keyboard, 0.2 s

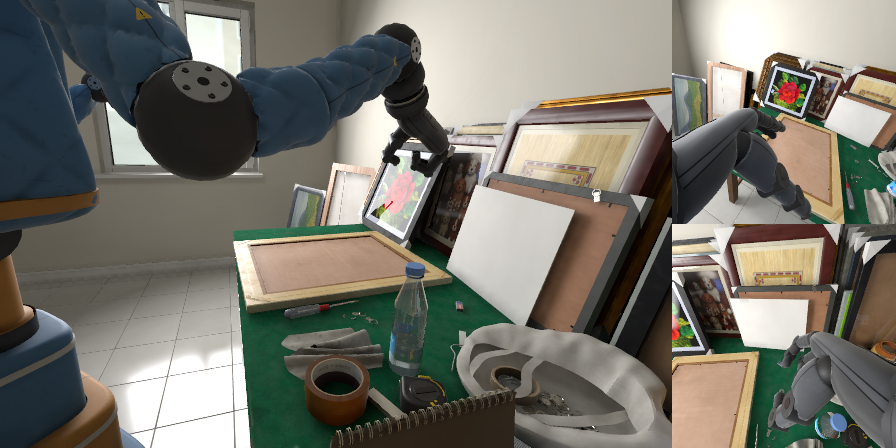R 139 54 619, -20 79 58, 97 22 4, 23, tips 17 19 108, 26 72 109, 6 44 75, -13 40 67. L -395 20 865, 64 67 -37, -52 3 -86, 96, tips 17 13 122, 29 -106 124, 6 -107 125, -18 -107 121. Camera 403, 1 26 96, 100 -4 0

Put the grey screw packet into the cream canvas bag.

R> d41 f9 w22 k4 e5 j1 x6 thumb 0 5 -3 index 0 1 1 middle 0 -1 0 ring 0 1 0
